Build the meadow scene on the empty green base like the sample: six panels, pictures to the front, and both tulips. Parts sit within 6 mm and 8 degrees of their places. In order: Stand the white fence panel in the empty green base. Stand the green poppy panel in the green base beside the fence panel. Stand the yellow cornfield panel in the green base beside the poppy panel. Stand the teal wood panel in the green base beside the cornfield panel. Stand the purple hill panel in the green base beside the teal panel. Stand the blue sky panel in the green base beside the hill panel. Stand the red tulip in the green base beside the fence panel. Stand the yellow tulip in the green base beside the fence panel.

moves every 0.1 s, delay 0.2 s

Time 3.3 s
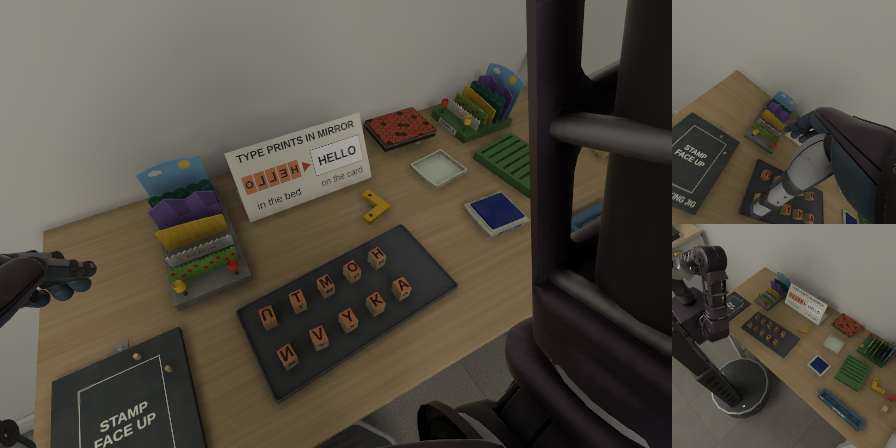C553 R451553262500600500464500593081t513490603i518589604m503590605r489590602l476588586e511481273

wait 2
Ri501500500r500491501l500498501
Rm501500500r500464495l502480506
Ri502500500m502500500r502446473l505455497
Rr502457456l506449473
Rl503468461
Rl502490471
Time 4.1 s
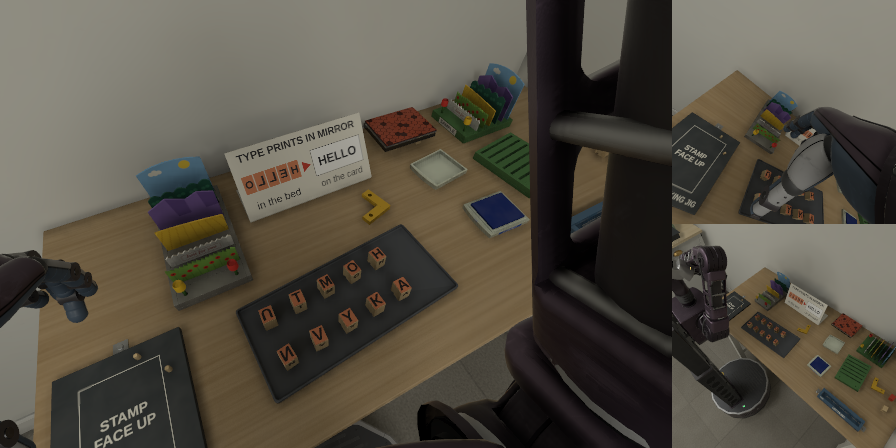C553 R451553262500600500464500593081t513490603i519589604m504590605r490553596l478565591e511481273

Rl500500486
Rt500501500i500499500m500499500r500501496l501500495
R500501501t500512501i500485501m500488500
R500502502t500512501
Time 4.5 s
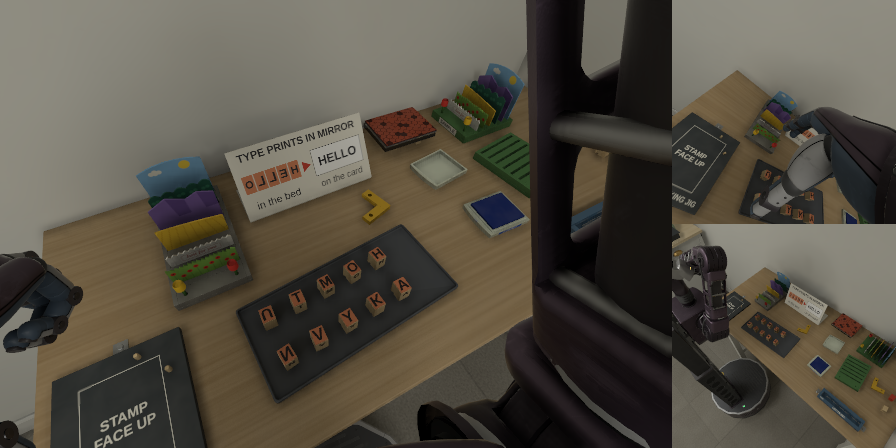C553 R451553262500600500464500593081t513489603i520589604m505590605r491533559l482533553e511481273

R500502503t500514501i500487500m500488500r500500499
Rt500513500i500489500m500488500
Rt500513500i500488500m500488500
Rt500513500i500488500m500488500
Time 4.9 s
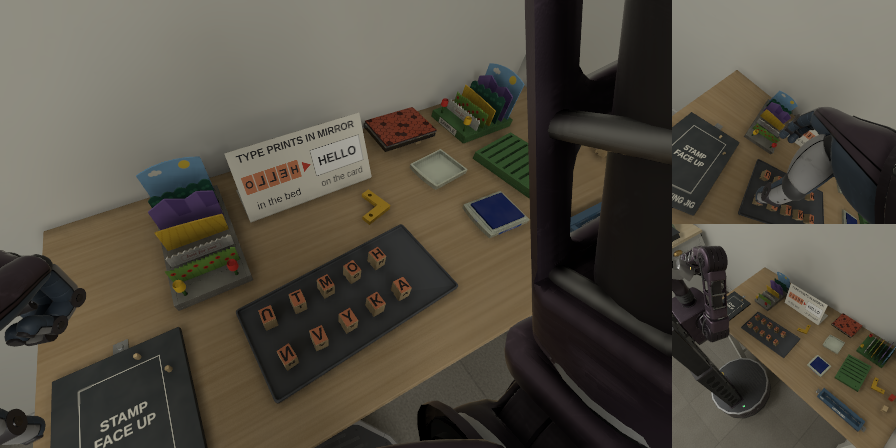C553 R451553262500600500464500593062t513502605i520574605m505578605r491534556l482532550e511481274

R499500499t500511500i500488500m500488500
Rt500510500i500489500m500488500
Rt500509500i500494500
Rt500504500i500496500m500494500
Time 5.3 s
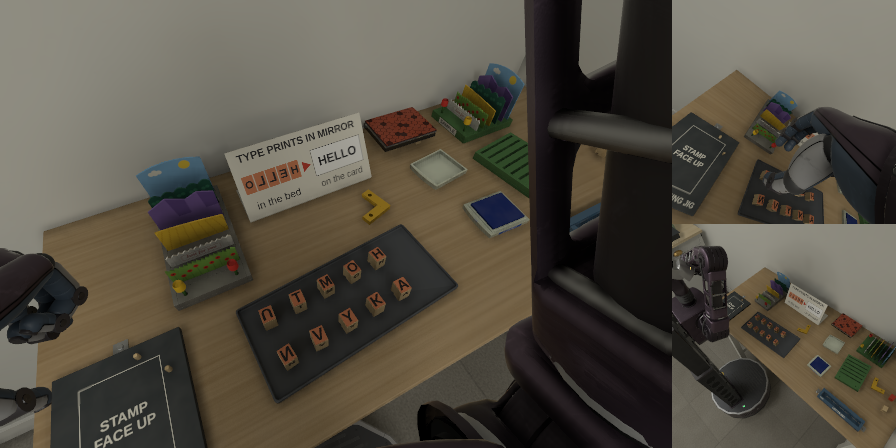C553 R451554262500600500464500593031t513517605i520559605m505563605r491534556l482532550e511481274

Rt500504500
R499501499499500500500t501507498i500495499m500496499r500500499l500500499
R499503496495501501500t500501500i500499500m500499500
R498505491490502502500t499500500i500501500
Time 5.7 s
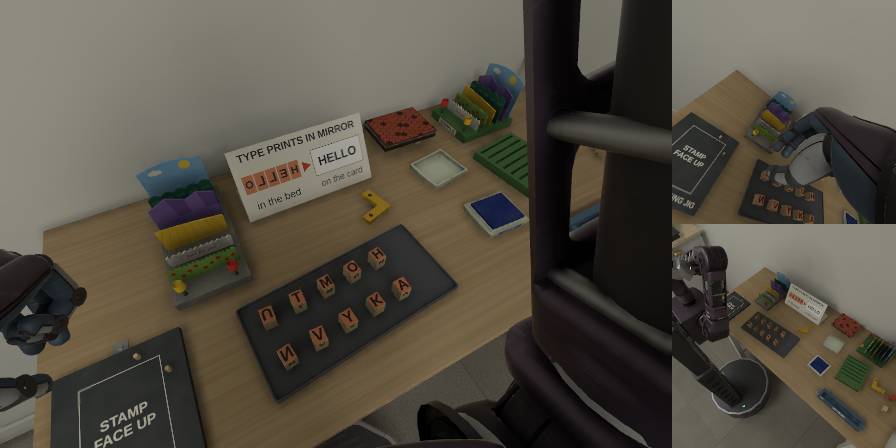C553 R451553262500600500464500593016t513525605i520552606m505553606r491534556l482532550e511481274

R497506486484503502500
R496507481478504503500t500499500l500500501
R495506477472506504500
R495503473467508504500
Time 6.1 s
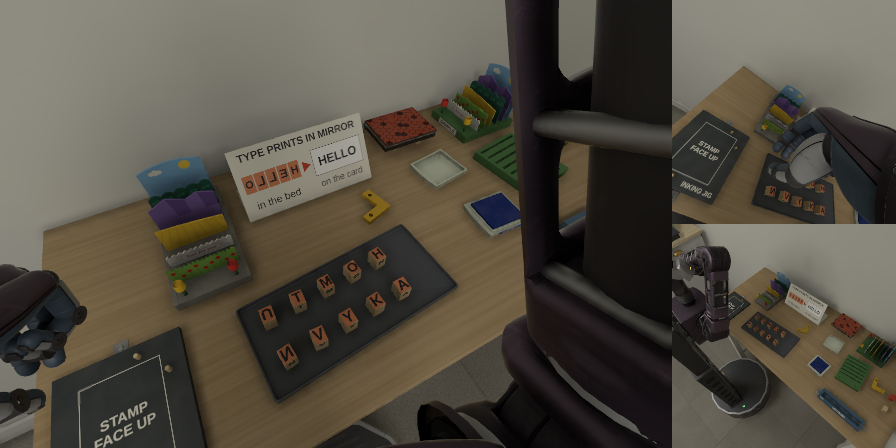C553 R450555259498599488466511593013t512527604i520552605m505552605r491534555l482532550e511483278

R494498469461510504500
R493491467456512503500
R491483468452515502500
R489474473448518499500
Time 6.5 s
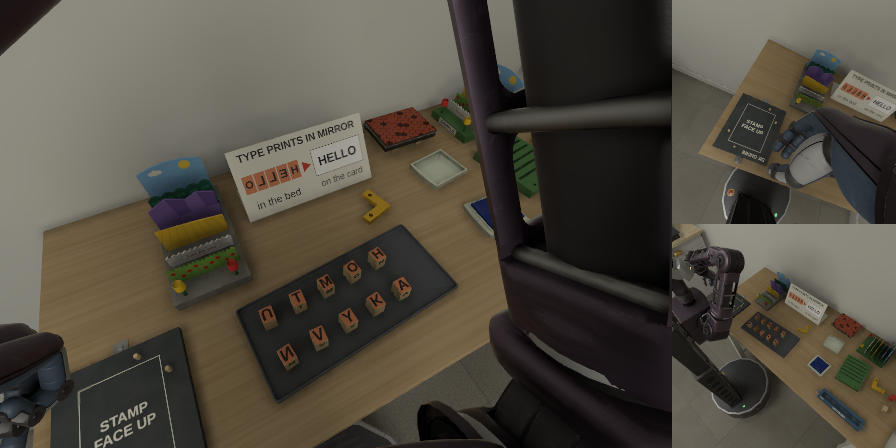C553 R448556247489585448474548584013t513526604i520552605m505552606r491534555l482532550e511490290

R486466480444520497500
R484458491440522495500
R481453506438524492500
R479451524435525488500
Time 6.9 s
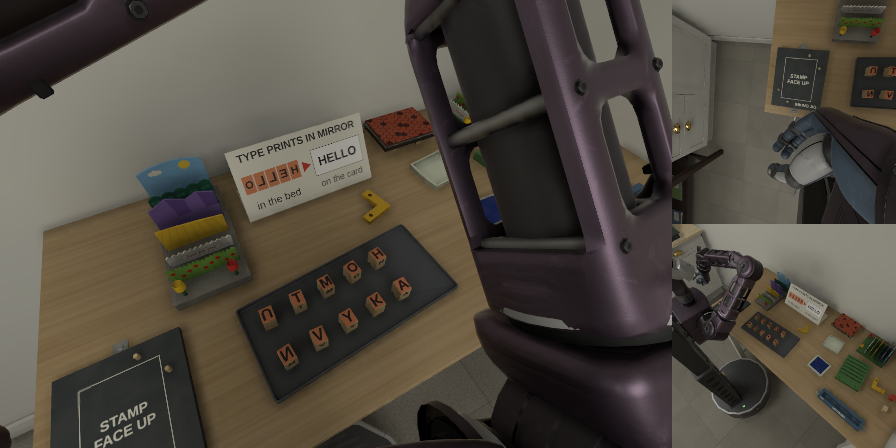C553 R443545235472534410489592538013t513526604i520552605m505552606r491534555l482532550e511505307

R477455542433525485500
R476464560432525482500
R477478575432524480500
R479496587431523478500
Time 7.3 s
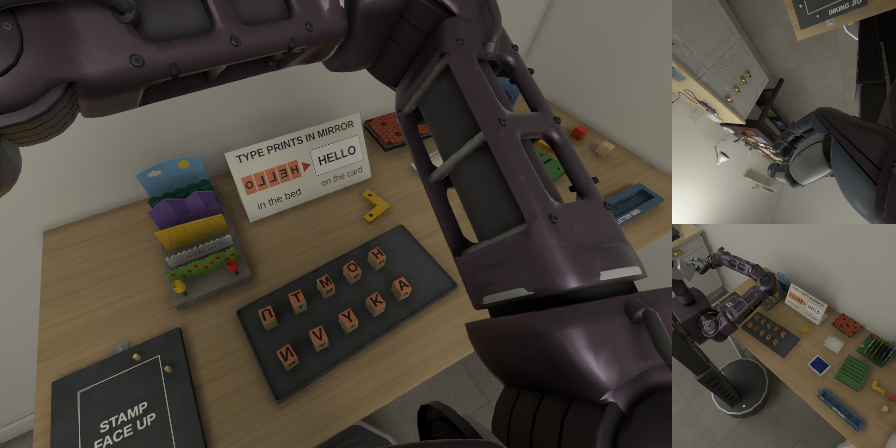C553 R435525243442465426502590456014t513526604i520552605m505552606r491534555l482532550e515529320

R482516595431522477500
R487536600429520476500
R494555601428519475500
R502575602421518473500
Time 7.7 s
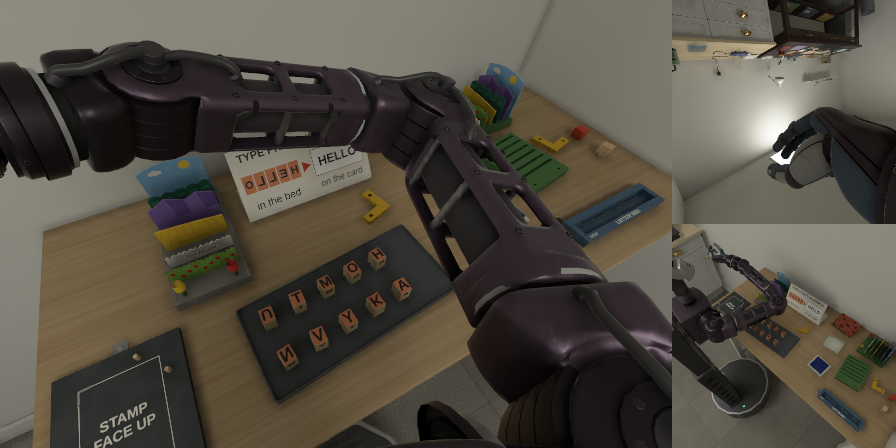C553 R425521277414449494496518402014t513526604i520552605m505552606r491534555l482532550e523558325

R513592598414518473500
R526603588408517475500
R536602571408517480500e536536476
R540593551414517485500
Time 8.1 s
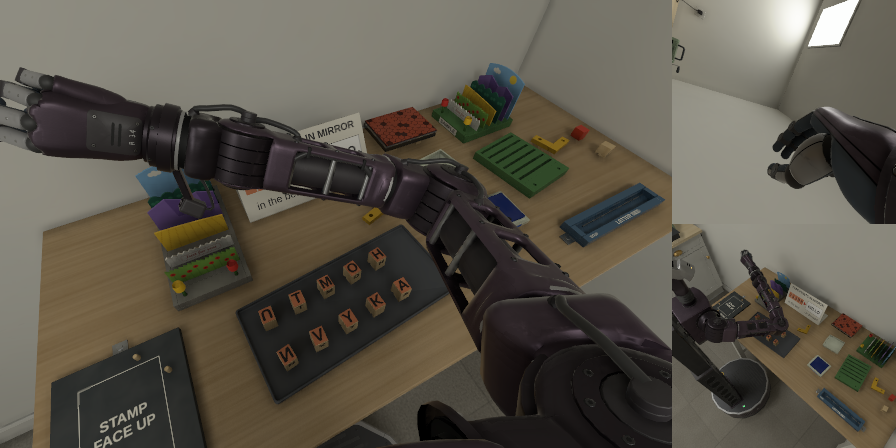C553 R426549319410507543464432436014t513526604i520552605m505552606r491534555l482532550e535584318

R541580533424517489500
R539567520433516493500
R536555511443516495500
R532545505451514495500
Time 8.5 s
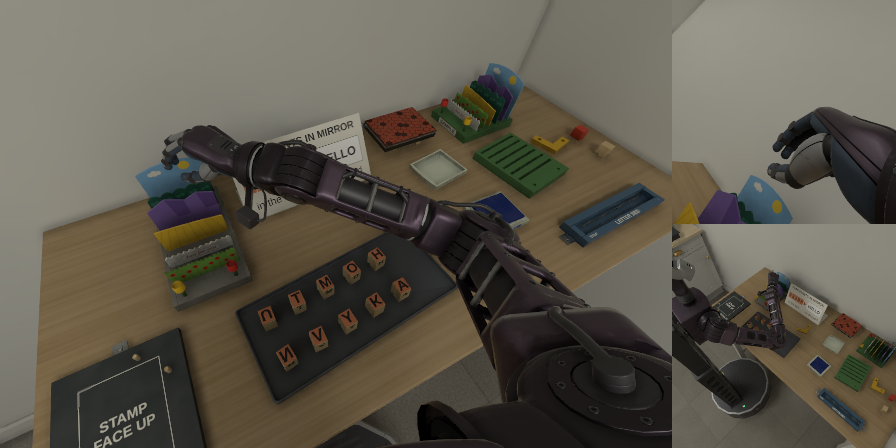C553 R441588340426566513443429541014t513526604i520552605m505552606r491534555l482532550e548595310

R526534501461512496500
R520525499470510497500
R514517498480507498500
R508510498488504498500
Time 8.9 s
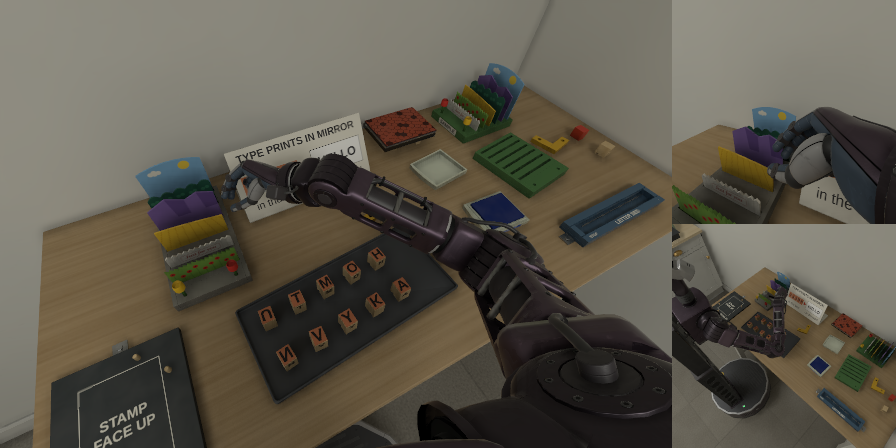C553 R454607342430568478453478585014t513526604i520552605m505552606r491534555l482532550e555599305

R503503499
hold
hold
hold
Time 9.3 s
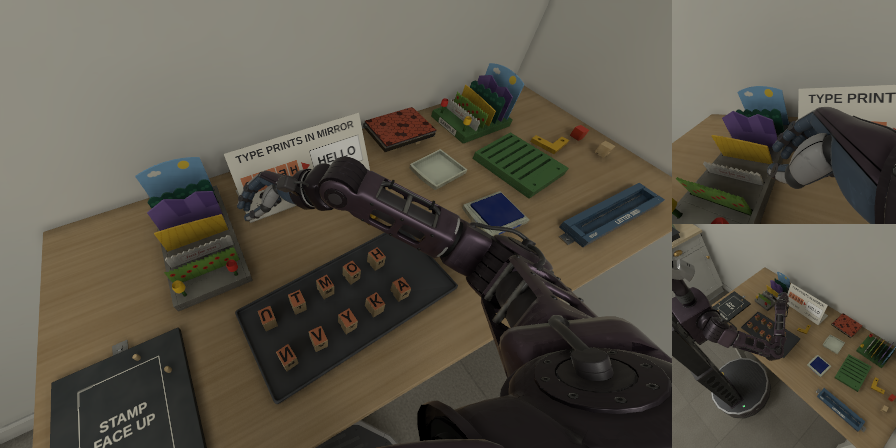C553 R458612342429564470459497591014t513526604i520552605m505552606r491534555l482532550e557600303

hold
hold
R499499498
R498499498
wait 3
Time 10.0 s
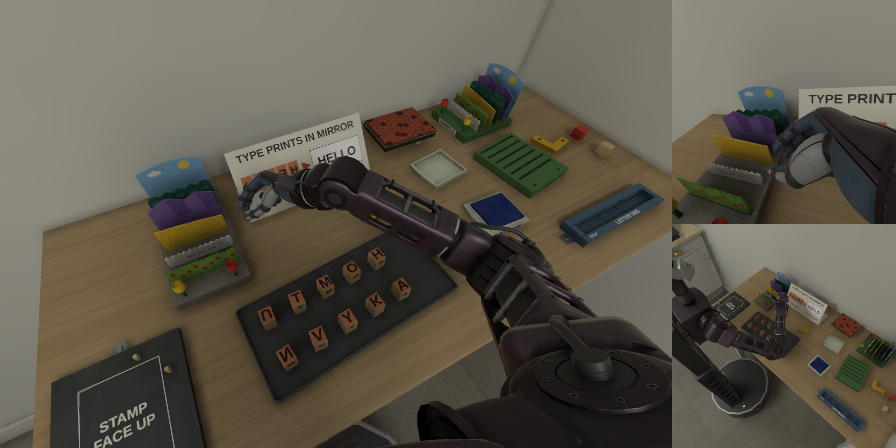C553 R458612342429564470459497591014t513526604i520552605m505552606r491534555l482532550e557600304

R495505497
R490512496
R485520494
R484523493
R485522493500501501500
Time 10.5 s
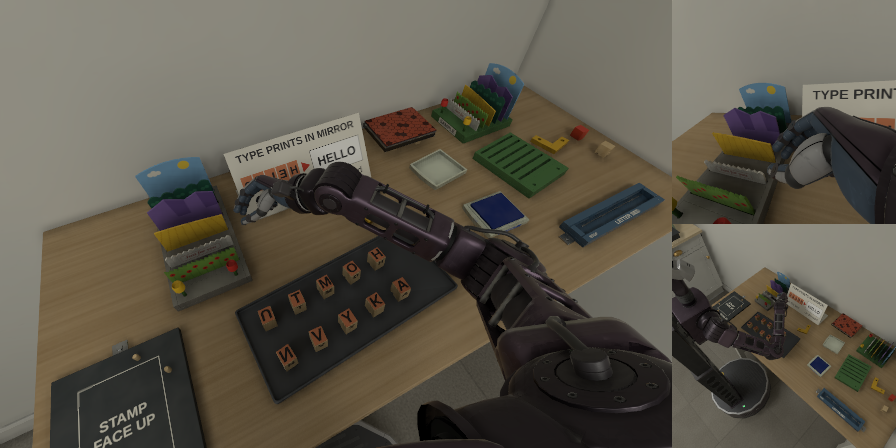C553 R455615341429564470459497591014t513526604i520552605m505552606r491534555l482532550e556601303

R489516495
R495509497
R498503499
hold
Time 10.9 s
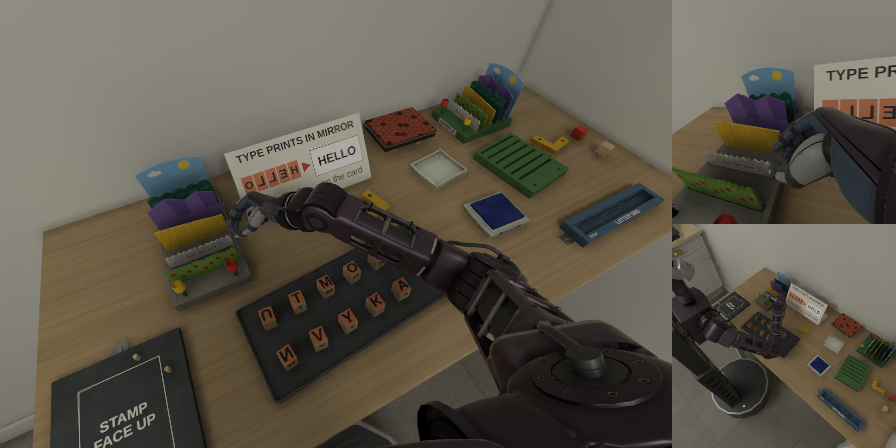C553 R451622339429563470459497591014t513526604i520552605m505552606r491534555l482532550e551605300

hold
hold
R495503497501499499500
R490508495
R488510494
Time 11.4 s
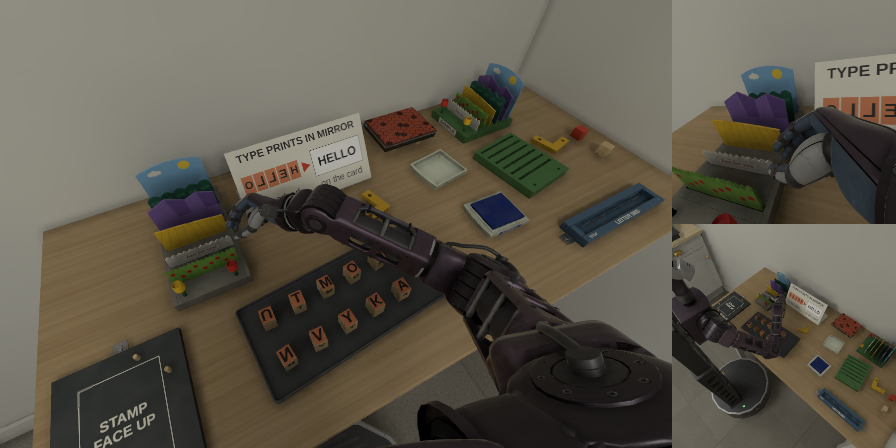C553 R450623339429564471459496591014t513526604i520552605m505552606r491534555l482532550e551606300

R488510494
R491507495
R494504496
R498502498
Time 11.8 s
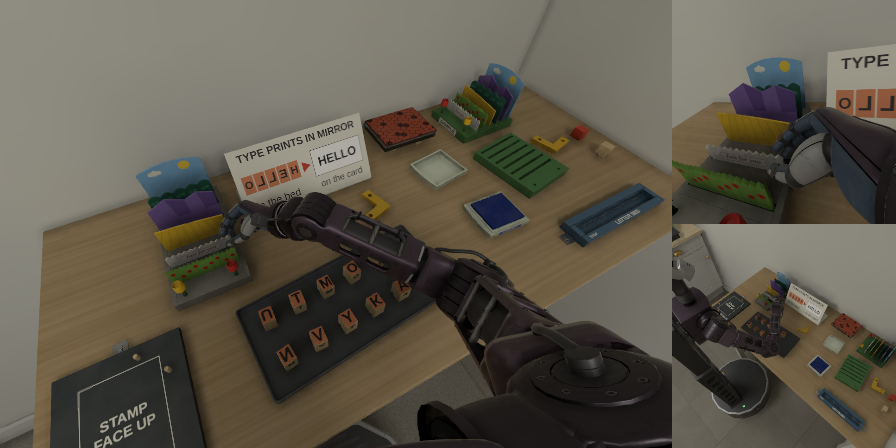C553 R447626337429564470459496591014t513526604i520552605m505552606r491534555l482532550e548608299

R499501499
hold
Rt500505500i500495500m500494500
hold
Rt500505500i500494500m500494500
